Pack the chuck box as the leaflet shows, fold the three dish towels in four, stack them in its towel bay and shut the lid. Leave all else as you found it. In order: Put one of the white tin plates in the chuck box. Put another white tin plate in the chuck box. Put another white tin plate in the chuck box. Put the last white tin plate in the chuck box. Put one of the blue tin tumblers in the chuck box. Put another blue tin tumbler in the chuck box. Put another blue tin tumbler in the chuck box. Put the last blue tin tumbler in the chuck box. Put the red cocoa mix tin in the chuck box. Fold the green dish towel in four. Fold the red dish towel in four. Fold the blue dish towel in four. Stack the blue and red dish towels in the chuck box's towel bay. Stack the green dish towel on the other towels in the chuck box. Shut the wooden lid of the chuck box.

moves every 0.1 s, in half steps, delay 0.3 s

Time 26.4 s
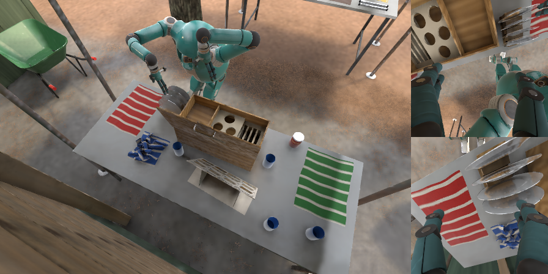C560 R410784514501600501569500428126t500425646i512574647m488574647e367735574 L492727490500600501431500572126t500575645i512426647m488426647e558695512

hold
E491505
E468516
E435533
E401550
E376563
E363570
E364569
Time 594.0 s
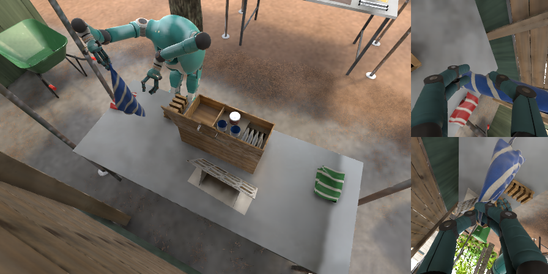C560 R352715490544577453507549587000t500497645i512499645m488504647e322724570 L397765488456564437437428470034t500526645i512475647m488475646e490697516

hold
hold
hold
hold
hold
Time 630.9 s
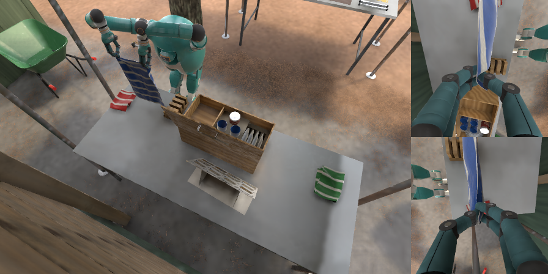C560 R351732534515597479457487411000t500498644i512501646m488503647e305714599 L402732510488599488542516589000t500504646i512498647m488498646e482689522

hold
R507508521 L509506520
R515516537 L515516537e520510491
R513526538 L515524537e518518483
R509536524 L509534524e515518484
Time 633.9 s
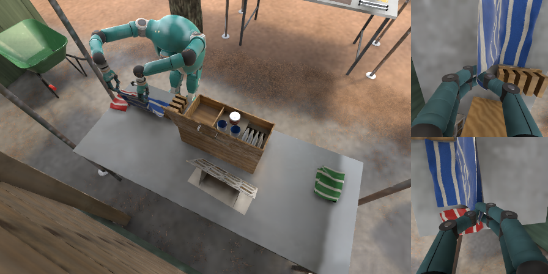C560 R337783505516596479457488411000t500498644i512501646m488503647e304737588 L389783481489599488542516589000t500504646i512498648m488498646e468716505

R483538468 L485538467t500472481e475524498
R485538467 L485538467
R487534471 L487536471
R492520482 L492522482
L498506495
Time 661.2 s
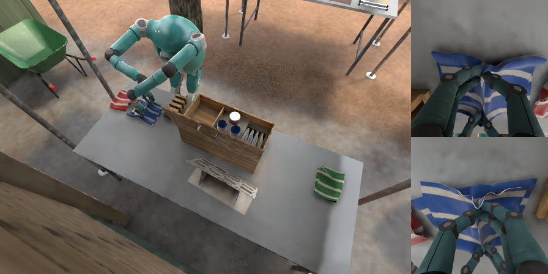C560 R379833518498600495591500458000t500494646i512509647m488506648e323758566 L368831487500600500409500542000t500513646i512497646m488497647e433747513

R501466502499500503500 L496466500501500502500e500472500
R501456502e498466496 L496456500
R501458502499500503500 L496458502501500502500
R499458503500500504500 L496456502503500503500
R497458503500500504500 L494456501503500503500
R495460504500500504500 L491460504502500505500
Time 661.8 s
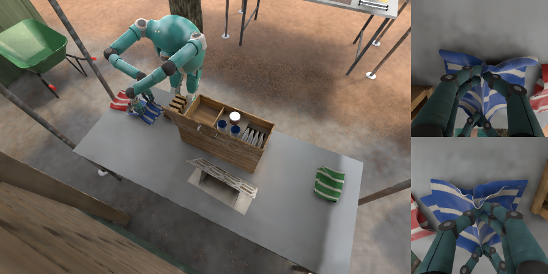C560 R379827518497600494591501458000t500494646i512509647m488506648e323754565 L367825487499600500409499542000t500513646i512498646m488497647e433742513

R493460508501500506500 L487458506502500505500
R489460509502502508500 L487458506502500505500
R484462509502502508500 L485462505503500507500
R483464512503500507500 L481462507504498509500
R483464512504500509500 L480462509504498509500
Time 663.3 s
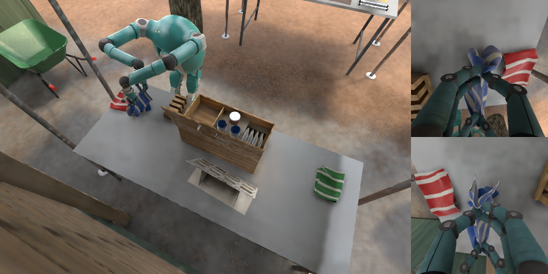C560 R372802522481598496589515458000t500494646i512509647m488506648e321738567 L359801492487599506411485542000t500514646i512498646m488497647e436731513

hold
hold
hold
hold
hold
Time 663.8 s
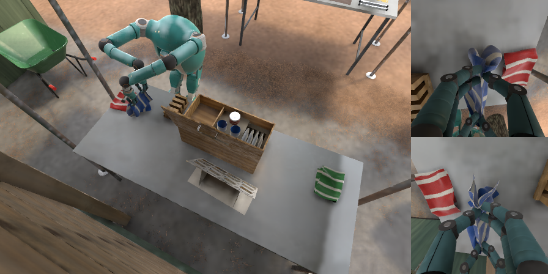C560 R372802522481598496589515458000t500494646i512509647m488506648e321738567 L359801492486599506411485542000t500514646i512498646m488497647e436731513

hold
hold
hold
hold
hold
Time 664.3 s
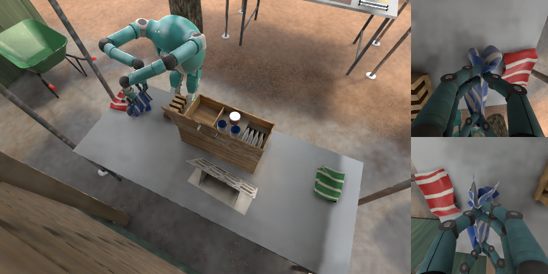C560 R372802522481598496589515458000t500494646i512509647m488506648e321738567 L359801492486599506411485542000t500514646i512498646m488497647e436731513

R497498493489500501500 L497484493494500501500
R492494482478498501500 L494468487486498502500
R490490478473498499500 L492460486482498504500
R490492478471498500500e482492519 L492462486481498502500
R489494476472498502500 L494464487481498502500
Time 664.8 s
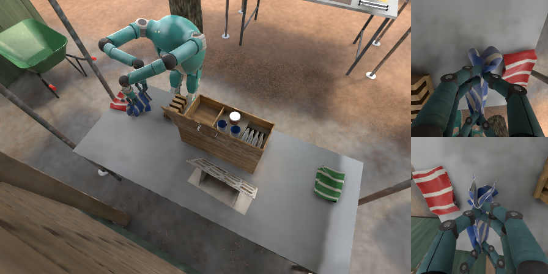C560 R371802521481598491589513457000t500494646i512509647m488506648e321738567 L359799491486599503411486542000t500513646i512498646m488497646e436730513

R488494475472498502500 L492464488481500502500
R488496475473498504500 L495466489481500502500m500512494
R488494475472498506500 L493464490482498504500
R489496476473498508500 L495464489480498505500
R489498476473498508500 L496466491481500507500
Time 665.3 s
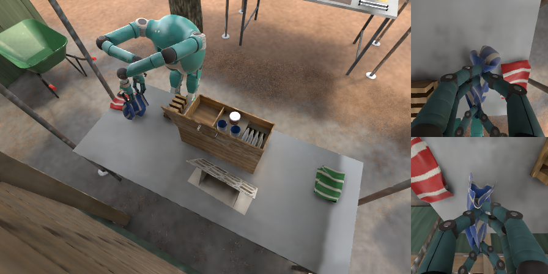C560 R368800514480592466590503457000t500494646i512509647m488506648e316737572 L357789487484598485410492543000t500513645i512498646m488497646e437721516

R488498475474500510500 L495470494481500507500
R488498475475500512500 L495472494481498507500e503466516
R488498475475500512500 L497472493481498506500e507466516
R487500475475500512500 L498472495482500508500e508468514
R488500475475500512500 L496474495482500508500
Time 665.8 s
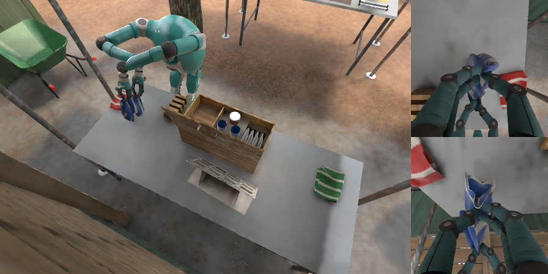C560 R365799507474579444591500458000t500494646i512509647m488506648e315739573 L355780484479592468410495543000t500513645i512498646m488497646e438712519

R488502475475500512500 L498476496482500508500
R488500475475500512500e506512493 L497478499484500507500
R486500474475500512500 L499480498484500507500
R488500473475500512500 L500482500483500510500
R488502475475500513500 L500484500483500510500
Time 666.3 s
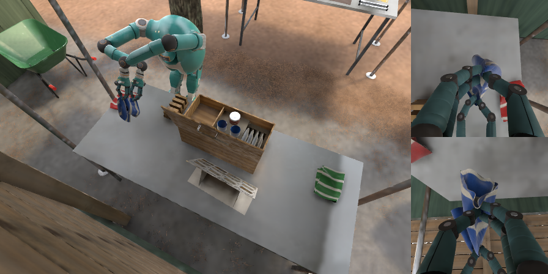C560 R362799499467561428591499458000t500494646i512509647m488506648e315743572 L354772482473584452410496544000t500513645i512498646m488497646e440704523

R488502475475500513500 L501484502483500510500e506480513
R486502474475500512500 L500486504483500510500e508490503
R488502473475500512500 L502486504483500510500e511496495
R487502471476500511500 L502488504483500510500e510500493
R487502471476500511500 L502486505483500510500e506496499
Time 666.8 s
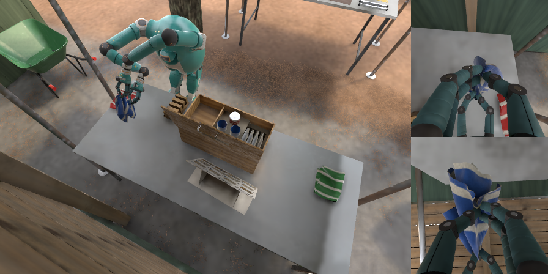C560 R358798492461538416591500458000t500494646i512509647m488506648e317748570 L354767482466572439410495544000t500513645i512498646m488497646e442698527

R488504475476500511500 L502488505484500507500
R492500486484500507500 L499490503489500505500
Rm500484493
hold
R500504500 L501498502
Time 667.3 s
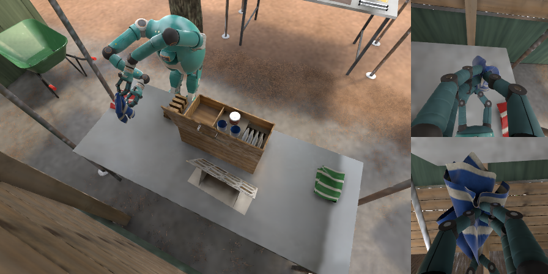C560 R355797484458514410591500458000t500494646i512508647m488506647e320754568 L354764482460558429411495545000t500513646i512498646m488497647e444696526

hold
hold
hold
hold
hold
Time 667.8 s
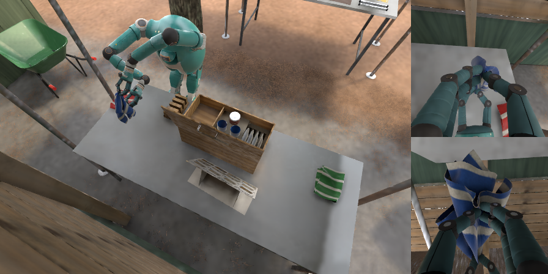C560 R355797484458513410591500458000t500494646i512508647m488506648e320755567 L354764482460558428411495545000t500513646i512498646m488497647e443696527

hold
hold
hold
hold
hold
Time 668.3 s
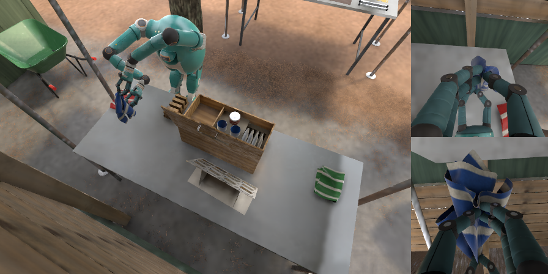C560 R355797484458513410591500458000t500494646i512508647m488506648e320755567 L354764482460558428411495545000t500513646i512498646m488497647e443696527

hold
hold
hold
hold
hold
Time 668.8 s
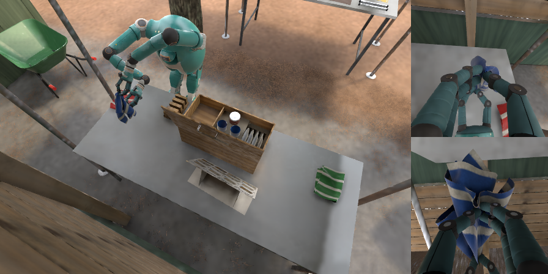C560 R355797484458513410591500458000t500494646i512508647m488506648e320755567 L354764482460558428411495545000t500513646i512498646m488497647e443696527

hold
Rt500514493i500491496m500489495
Rt500499497i500502499m500502498
Rt500485499i500512500m500514499
Rt500482499i500514500m500517499
Rt500482500i500514500m500518500
Rt500492500i500507500m500509500
Rm500503500
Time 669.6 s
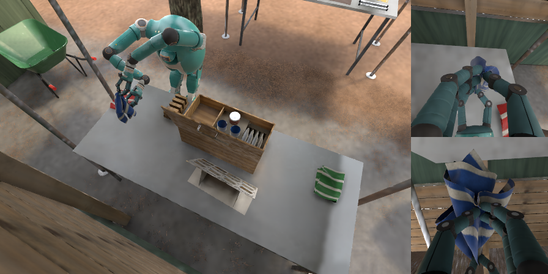C560 R355797484458513410591500458001t500491645i512511646m488509646e320755567 L354764482460557428411495545000t500513646i512498646m488497646e443696527

hold
Rt500503500i500498500m500498500
Rt500507498i500495499m500495499
Rt500509497i500493498m500493498
Rt500506498i500494499m500494499
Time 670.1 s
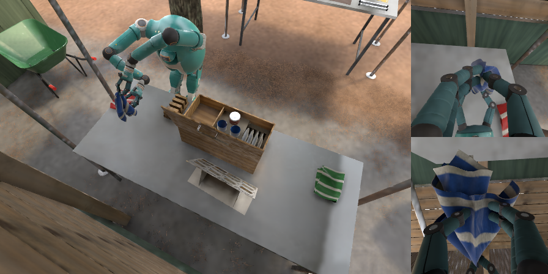C560 R355798484458513410591500458031t500475645i512523646m488524646e320755567 L354764482460558429411495545000t500513645i512498646m488497646e443696527

Rt500501500i500498500m500498500
Rt500498502
Ri500501501m500501501
Rt500498501
hold
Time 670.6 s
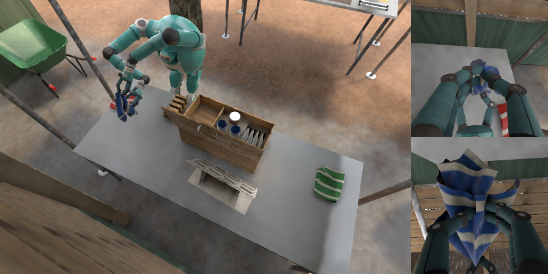C560 R355798484458514410591500458017t500483643i512517645m488517645e320755567 L354764482460558429411495545000t500513645i512498646m488497646e443696527

L499498498
R503500507 L498484490504498494500
R507500515 L494468483505494487500
R508500518i500501500 L493456484505496487500
R508500518m500501500 L496452486505498491500
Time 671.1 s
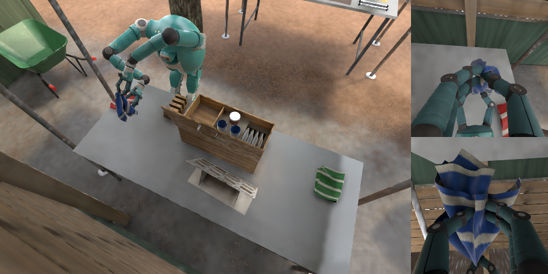C560 R355798484458513410591500458020t500481645i512518646m488518646e320755567 L354764482460558429411495545000t500513645i512498646m488497646e443696527

R510498517498500501500t500499501 L500450485505498496500
R510498517 L500450485505500498500
R510500517e503498497 L498450486505500498500
R508498518e503496497 L499452487505500498500
R510498517498500501500e504500498 L499452487505500498500
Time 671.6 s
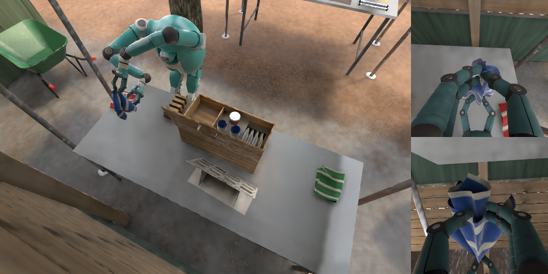C560 R357797488458513410591500458021t500480645i512519646m488519646e320756568 L353753478468565431409500542000t500513645i512498646m488497646e443695528

R510500517 L500450487504500498500
R510500517498500501500t500497500i500504501m500504501 L499450487504500498500
R510502517496500502500 L499456487505500498500
R507500510t500497500 L498470492
Ri500502500m500501500
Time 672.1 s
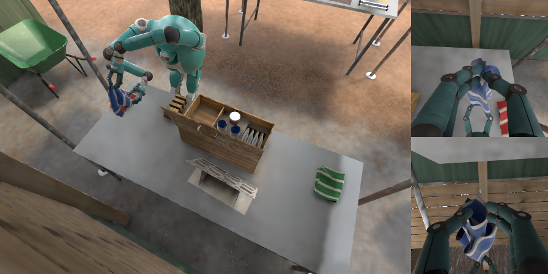C560 R359797493458512410591500458022t500479645i512519646m488519646e320756567 L353739475469569434410500543000t500513645i512498646m488497646e444694528

hold
hold
hold
hold
hold
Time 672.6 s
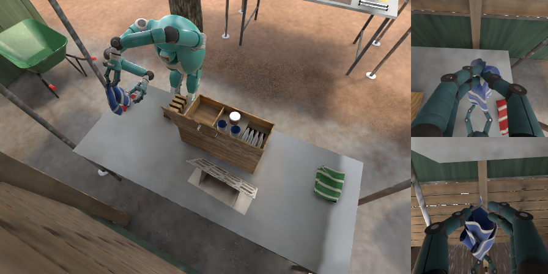C560 R361797496458510410591500458029t500476646i512523647m488523647e321757567 L353733474470571436410500543000t500513645i512498646m488497646e443695528

hold
hold
hold
hold
hold
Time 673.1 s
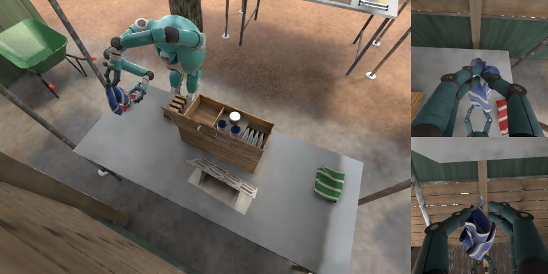C560 R361797495458510410591500458029t500476646i512523647m488523647e321757567 L353733474470571436410500543000t500513645i512498646m488497646e443695528

hold
hold
hold
hold
hold
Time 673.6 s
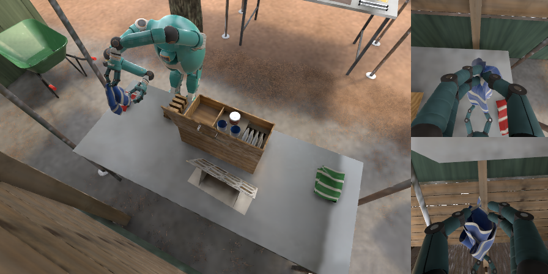C560 R361797495458510410591500458029t500476646i512523647m488523647e321757567 L353733474470571436410500543000t500513645i512498646m488497646e443695528

hold
hold
L499498498
hold
hold
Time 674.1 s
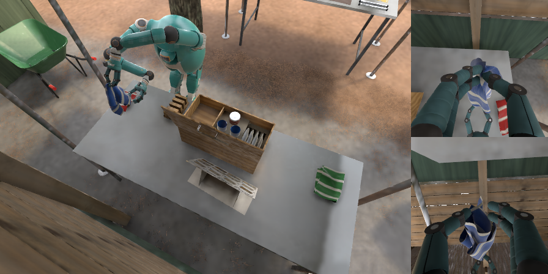C560 R361797495458510410591500458029t500476646i512523647m488523647e321757567 L353733474470571436410500543000t500513645i512498646m488497646e443695528

hold
hold
hold
hold
hold
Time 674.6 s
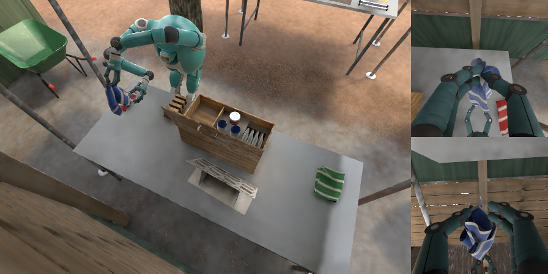C560 R361797495458510410591500458029t500476646i512523647m488523647e321757567 L353733474470571436410500543000t500513645i512498646m488497646e443695528

hold
hold
hold
hold
hold
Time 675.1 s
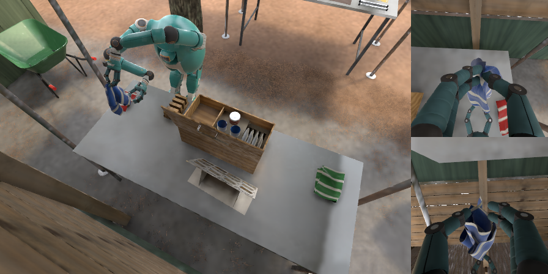C560 R361797495458510410591500458029t500476646i512523647m488523647e321757567 L353733474470571436410500543000t500513645i512498646m488497646e443695528

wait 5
R515490489
R529480476
R535476471
R535478471e530488475
R533478472
R530478475502500499500
R519486485
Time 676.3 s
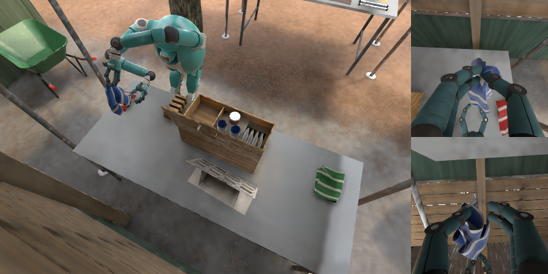C560 R366794491458510410591500458029t500476646i512523647m488523647e325757564 L353733474470571436410500543000t500513645i512498646m488497646e443695528

R506494495
L498500501
hold
hold
hold
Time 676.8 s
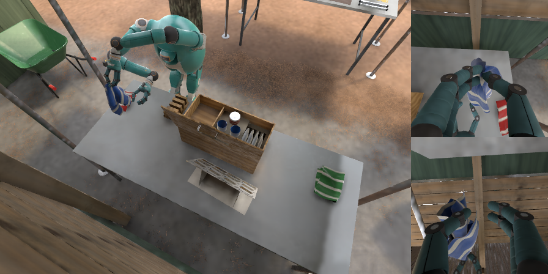C560 R372790486458511410591500458029t500476646i512523647m488523647e330755560 L353733474470571436410500543000t500513645i512498646m488497646e443695528

hold
hold
R493498490501504502500
R487496477501508502500
R488496473500510500500
R486496474498510501500
